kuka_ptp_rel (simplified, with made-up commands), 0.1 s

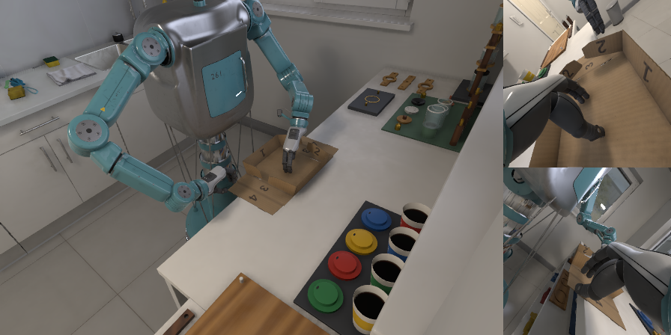R joints 38 69 -78 94 158 -51 -126, 307 -225 39, 1 55 -84, 2 84 55, 24, tips 15 28 124, 21 66 125, 4 67 125. L joints 30 21 -50 100 45 -65 -22, 399 17 16, 0 0 -100, -33 95 0, 66, tips 15 -7 125, 21 -89 125, 4 -87 125. Torso joints 329. Base. Camera 902 -749 743, -52 57 -63, 78 63 -7

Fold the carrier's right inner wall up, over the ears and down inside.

R: PTP_REL {A1 -2.38, A2 -2.02, A3 2.33, A4 -2.52, A5 -0.79, A6 -1.16, A7 -0.73}
R: GRIP(26.7)
L: PTP_REL {A1 -0.04, A2 -0.03, A3 -0.03, A4 -0.09, A5 -0.03, A6 0.08, A7 -0.04}
L: GRIP(67.9)
